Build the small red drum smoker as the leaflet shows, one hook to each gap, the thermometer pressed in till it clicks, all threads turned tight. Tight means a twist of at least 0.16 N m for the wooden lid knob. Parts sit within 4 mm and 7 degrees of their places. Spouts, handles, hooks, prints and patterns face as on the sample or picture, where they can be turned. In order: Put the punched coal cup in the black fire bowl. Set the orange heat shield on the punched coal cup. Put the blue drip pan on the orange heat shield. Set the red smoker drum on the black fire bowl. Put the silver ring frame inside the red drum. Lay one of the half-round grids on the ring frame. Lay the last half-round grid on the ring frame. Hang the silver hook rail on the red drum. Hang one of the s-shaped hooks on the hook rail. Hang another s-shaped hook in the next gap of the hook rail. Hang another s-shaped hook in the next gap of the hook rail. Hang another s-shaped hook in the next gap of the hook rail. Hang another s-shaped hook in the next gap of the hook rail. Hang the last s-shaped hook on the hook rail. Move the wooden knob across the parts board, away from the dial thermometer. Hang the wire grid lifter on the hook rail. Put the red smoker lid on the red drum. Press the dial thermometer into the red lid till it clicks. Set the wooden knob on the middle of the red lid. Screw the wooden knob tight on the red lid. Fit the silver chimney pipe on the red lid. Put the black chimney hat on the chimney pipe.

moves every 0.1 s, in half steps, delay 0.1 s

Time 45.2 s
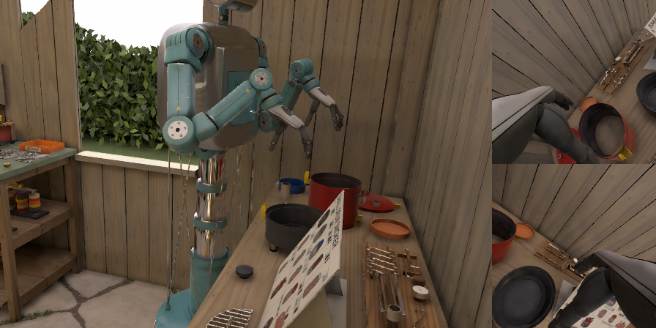C517 R541573537500600500589500454096t515488623i521606624m504606625e461564529 L578564606500600500411500546096t515512623i521394624m504394625e535571658

hold
B501497498
B504489494
B509477489
B513466483
B516456478
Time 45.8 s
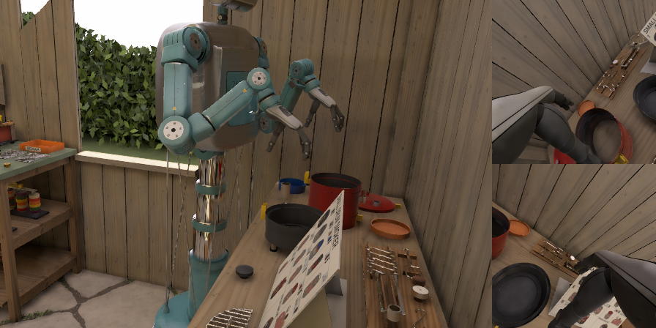C517 R538573529500600499588500452096t515488623i521606624m504606625e459564524 L576564597500600500412500548096t515512623i521394624m504394625e535571652

B519449474
B520444472
B521441470
B521440470
B521442471
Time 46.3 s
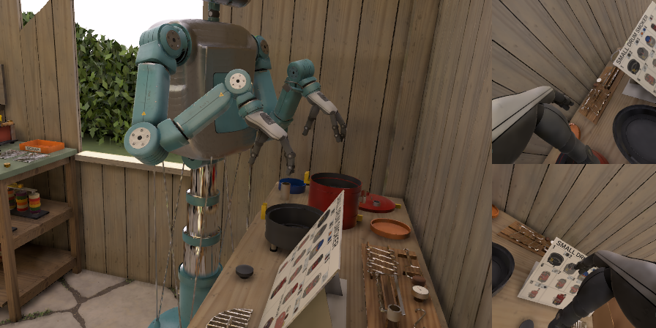C517 R522573491500600500582500443096t515488623i521606624m504606625e444564496 L568564555500600500418500557096t515512623i521394624m504394625e533571616

B519447473
B517453475
B514461479
B511470485
B507481491
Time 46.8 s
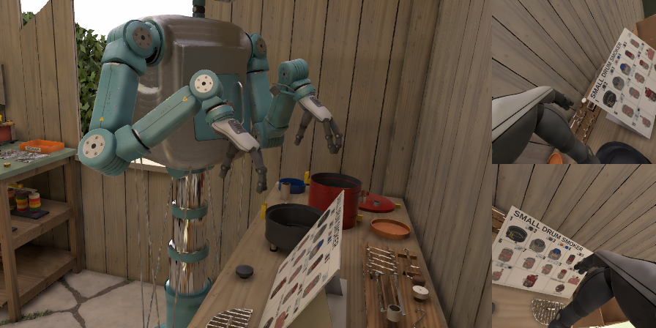C517 R504573459500600500576500435096t515488623i521606624m504606625e426564471 L556564518500600500424500564096t515512623i521394624m504394625e527571581

B503492496
hold
hold
hold
hold
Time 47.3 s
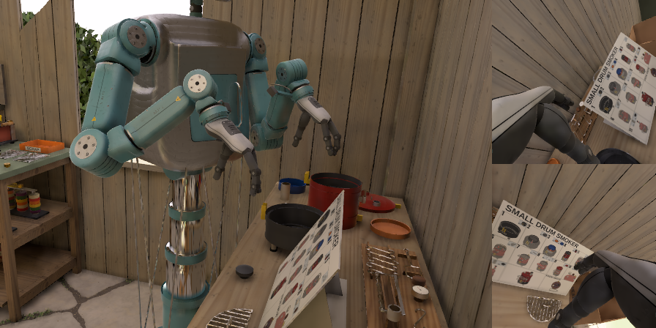C517 R502573457500600500576500435096t515488623i521606624m504606625e423564466 L554564515500600500424500565096t515512623i521394624m504394625e525571575

hold
hold
hold
R500504500 L500504500
R500516500e502520506 L500516500e492516497
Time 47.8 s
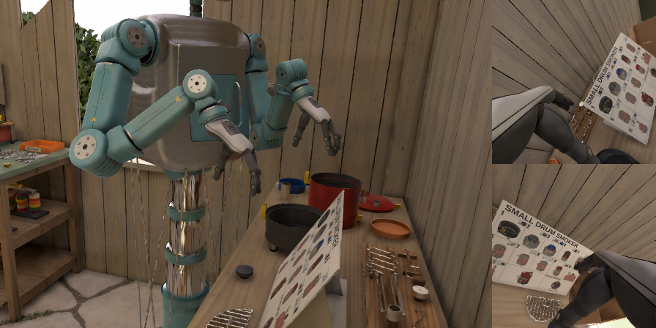C517 R502573456500600500576500435096t515488623i521606624m504606625e423564466 L554564514500600500424500565096t515512623i521394624m504394625e525571575

R500534500e506542510 L500534500e485536492
R500548500e505554512 L500548500e485548492
R502552499e502554511 L500552497e483550496
R500550500e502552511 L500550500e485548497
R500544500e505550509 L500544500e486546493
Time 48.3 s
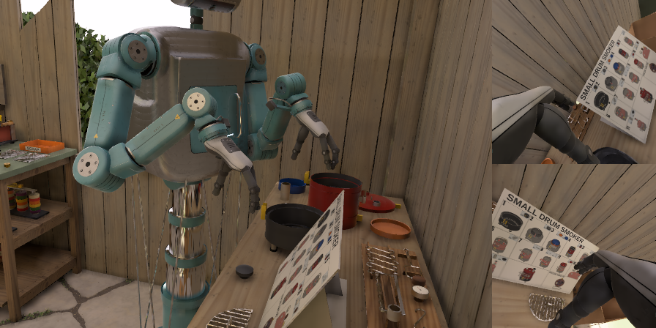C517 R502584456500600500576500435096t515488623i521606624m504606625e423574469 L554575514500600500424500565096t515512623i521394624m504394625e522580574

R500536500e510548505 L500534500e491542487
R500522500e513540502 L500520500e494532481
Re510520502 Le494514487
hold
hold
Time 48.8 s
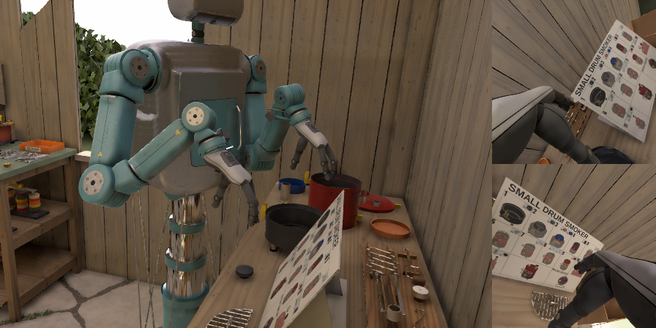C517 R502590456500600500576500435096t515488623i521606624m504606625e426585470 L554581514500600500424500565096t515512623i521394624m504394625e519589571

hold
hold
L520500514t500498501i500502501m500503500e527502516
L543498531t500492501i500508501m500508500e546502529
L567498550t500489501i500511501m500512500e554500538
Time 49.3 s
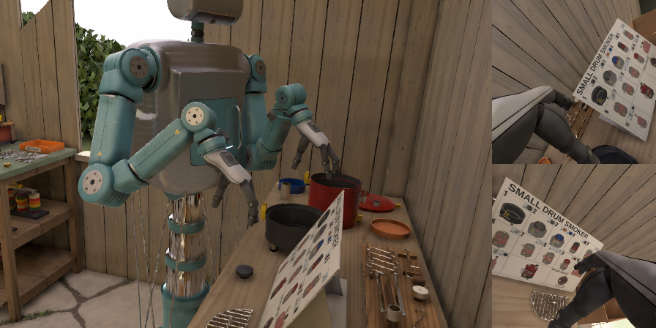C517 R502590456500600500576500435096t515488623i521606624m504606625e425585470 L557581516500600500424500565096t515511623i521395625m504395625e521589572

L581496562t500488500i500513500m500512500e568498554
L586494571t500488500i500511500m500512500e584490578
L585494577t500488500i500512500m500512500e584484594
L582494582t500486500i500512500m500512500e561484585
L577494586t500487500i500512500m500512500
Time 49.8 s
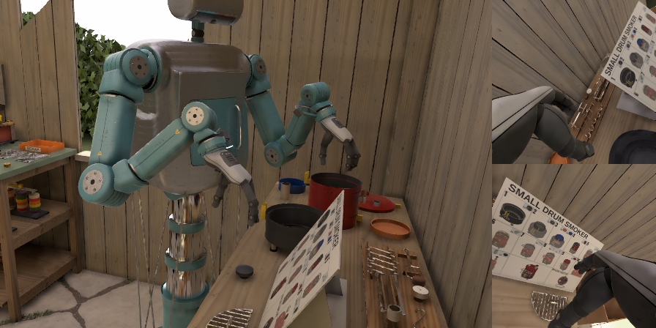C517 R502590456500600500576500435096t515488623i521606624m504606625e425585470 L578580534500600500424500565063t515493624i521415626m504414625e540587589

L572496589t500489500i500512500m500512500e527486574
L566496591t500490500i500512500m500512500e531474600
L561494598503498500500t500491500i500511500m500512500e533460620
L555494600503494500500t500491500i500506500m500505500e525450627
L548494601504488502500t500497500i500504500m500505500e511454607
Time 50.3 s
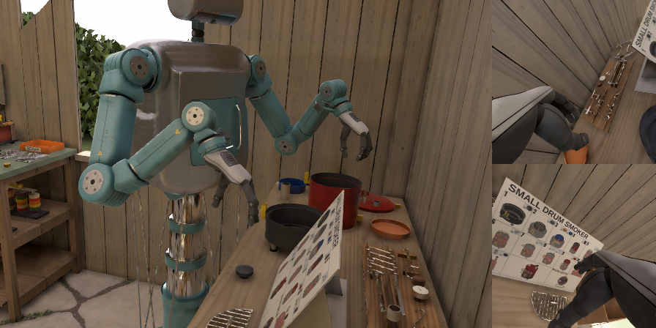C517 R502590456500600500576500435096t515488623i521606624m504606625e425585470 L596578559500600501424499565029t515477624i521433626m504432625e549581613

L541494605505482503500t500497500e499458591
L533494609508480503500t500497499i500504499m500502499e489462579
L526494610508480503500t501486496i500510497m500505498
L518494612508480503500t500499500i500501500m500501500e473476558
R500500500 L508494613510480502500t501491498i500505499m500503499e469474559
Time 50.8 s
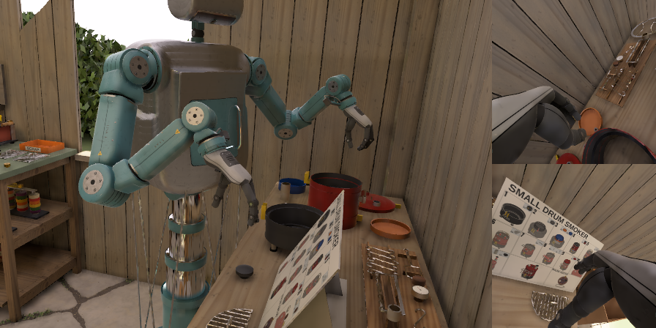C517 R502590456500600500576500435096t515488623i521606624m504606625e425585470 L605576587496600506415494552013t516467623i521440624m504437624e548571637

L499494612511478504500t499505502i500494502m500498501e462474560
L491496611510478505500i500496501e457478551
L482496611510480505500e450480549
L474496610508480503500e444480546
L467496608508480503500e439478545
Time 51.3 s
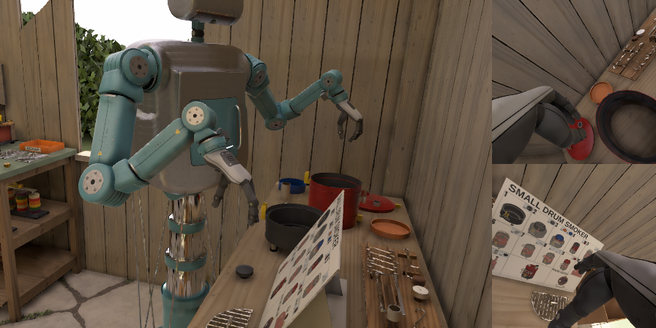C517 R502590456500600500576500435096t515488623i521606624m504606625e425585470 L604575614492599512407488536019t515470624i521436625m504436625e537565651

L460496606511480504500t500501500e438482538
L454496603511478504500e432480535
L449496600510478505500e433486526
L443496597508480503500e434496515
L438498593508480503500
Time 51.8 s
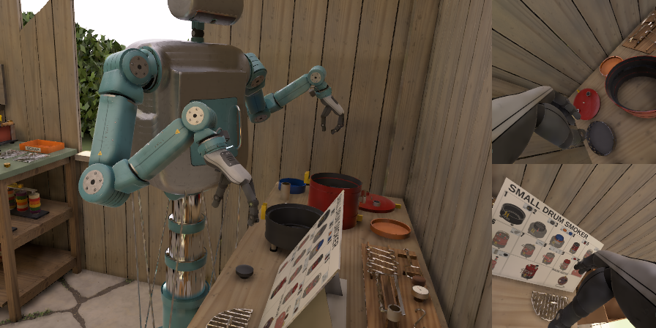C517 R502590456500600500576500435096t515488623i521606624m504606625e426585470 L591574645485597517403483514020t515471624i521435626m504435625e520560661

L431500589510480505500
L430502582510480505500
L442510564508484503500
L456520546505488503500
L477534525
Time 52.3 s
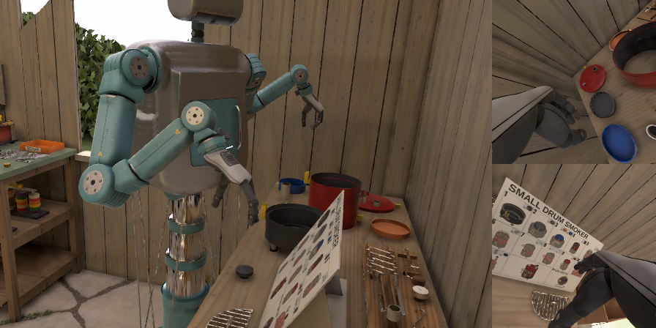C517 R502590456500600500576500435096t515488623i521606624m504606625e426585470 L574575666480596521402480497020t515471624i521435626m504435625e503562661

L491548511
L498556501
L500558500
L500556500
L500556500
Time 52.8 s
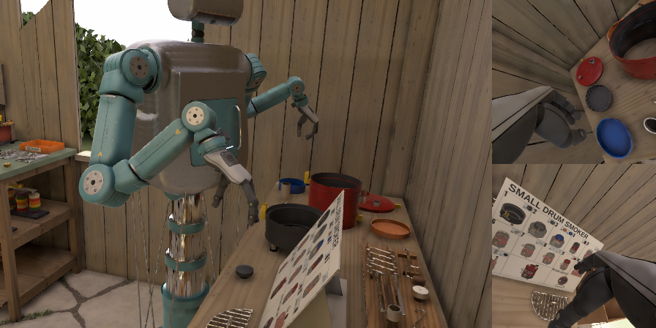C517 R502590456500600500576500435096t515488623i521606624m504606625e426585470 L572588668478595521402479495020t515471624i521435626m504435625e495566656

L499556498
L499556498
L500550500
L500542500
L502524499
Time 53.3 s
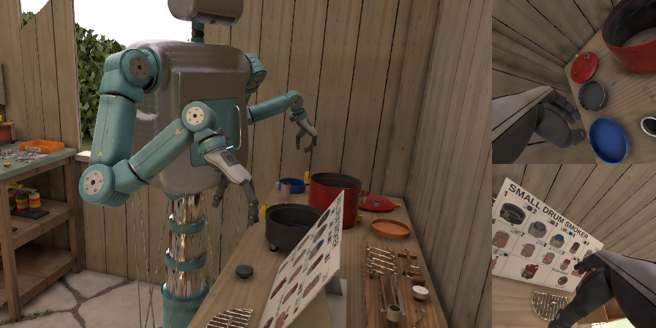C517 R502590456500600500576500435096t515488623i521606624m504606625e426585470 L572602668478595521402479495020t515471624i521435626m504435625e491571651

L500508500
hold
hold
hold
L514520498496502495500
L530542498489504491500
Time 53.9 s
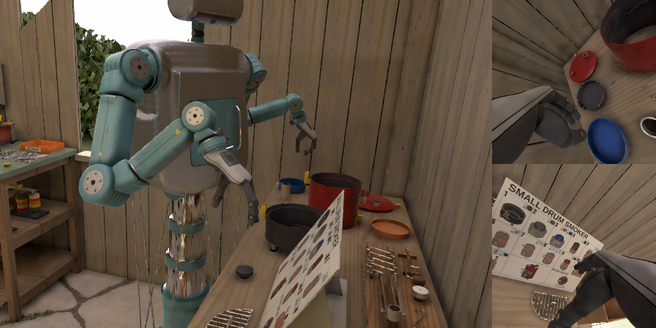C517 R502590456500600500576500435096t515488623i521606624m504606625e426585470 L572604668479595521402479496020t515471624i521435626m504435625e491572650

L541568499484506485500
L547584499481508482500
L547594499479510481500
L544590499481510482500
L533572498486508483500
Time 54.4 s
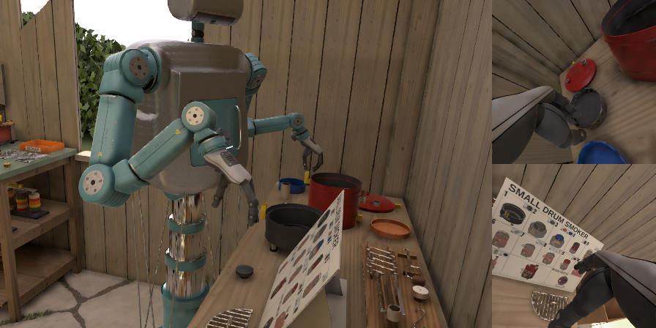C517 R502590456500600500576500435096t515488623i521606624m504606625e426585470 L584625667493600506400493504021t515471624i521435626m504435625e495577645

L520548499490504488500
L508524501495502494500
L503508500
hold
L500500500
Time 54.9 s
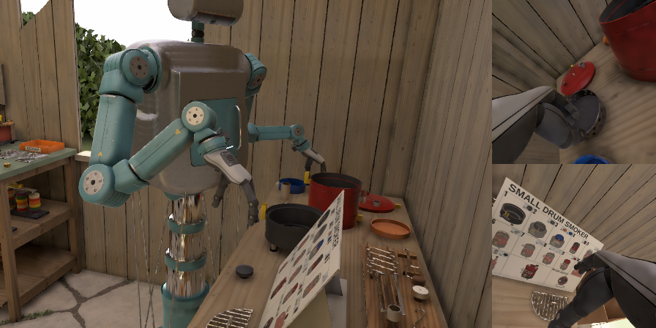C517 R502590456500600500576500435096t515488623i521606624m504606625e426585470 L588634667500600500400500508021t515471624i521435626m504435625e499580643

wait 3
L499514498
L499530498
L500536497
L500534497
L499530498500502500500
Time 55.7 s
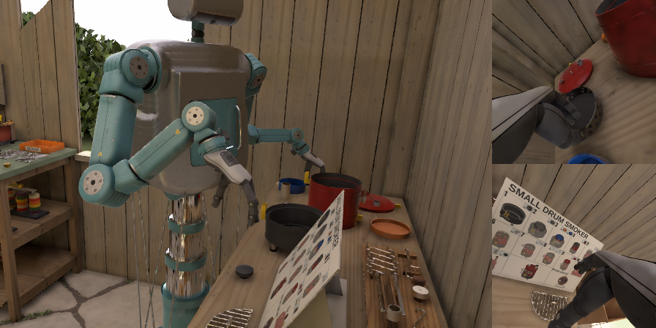C517 R502590456500600500576500435096t515488623i521606624m504606625e426585470 L588638666500600500400500508021t515471624i521435626m504435625e500581641

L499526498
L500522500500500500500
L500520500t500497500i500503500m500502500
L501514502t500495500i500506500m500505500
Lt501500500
